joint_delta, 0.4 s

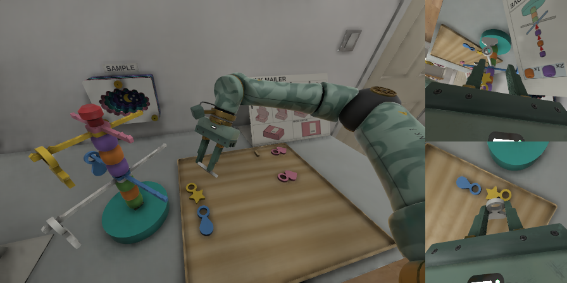R joints 122 51 -96 101 -84 92 -94, 527 -168 109, -14 45 -88, 91 40 6, 32. L joints 97 73 -41 121 -93 104 -47, 457 241 235, 22 -60 -77, 94 34 0, 40. Torso joints 151. Base. Head -27 34. Camera 236 -41 399, 73 -38 -57, -46 -89 0

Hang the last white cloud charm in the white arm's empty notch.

R427426555300618536275468 B500500500
